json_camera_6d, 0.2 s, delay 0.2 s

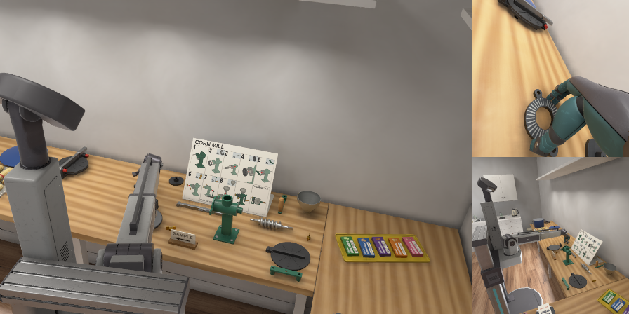R -457 143 2208, -4 85 53, -49 -48 73, 75, tips 15 -8 122, 24 82 123, 6 82 123, -9 32 79, -19 33 71. Base. Camera 1285, 5 -86 -51
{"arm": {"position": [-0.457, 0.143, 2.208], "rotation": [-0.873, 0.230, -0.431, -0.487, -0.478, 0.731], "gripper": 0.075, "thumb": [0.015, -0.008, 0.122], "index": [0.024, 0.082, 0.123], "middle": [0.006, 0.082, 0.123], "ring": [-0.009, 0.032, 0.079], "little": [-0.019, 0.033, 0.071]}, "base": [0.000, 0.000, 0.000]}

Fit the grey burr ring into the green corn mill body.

{"arm": {"position": [-0.458, 0.145, 2.209], "rotation": [-0.872, 0.231, -0.432, -0.488, -0.478, 0.730], "gripper": 0.058, "thumb": [0.016, 0.014, 0.124], "index": [0.023, 0.073, 0.123], "middle": [0.006, 0.073, 0.122], "ring": [-0.009, 0.031, 0.075], "little": [-0.017, 0.032, 0.067]}, "base": [0.000, 0.000, 0.000]}
